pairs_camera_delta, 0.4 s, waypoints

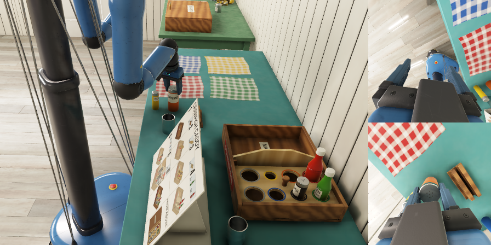R -47 -149 1440, 7 68 73, 88 29 -36, 50. L -285 -418 1705, -4 82 56, 79 37 -49, 94. Base. Camera 799, 4 -82 -57

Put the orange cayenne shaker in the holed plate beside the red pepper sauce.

R: position x=+2 y=-19 z=-13 rotation rx=+0.1 ry=+0.1 rz=-0.1 grip=-10 | L: position x=+0 y=+0 z=+0 | base forward=+0 left=+0 turn_left=+0.0
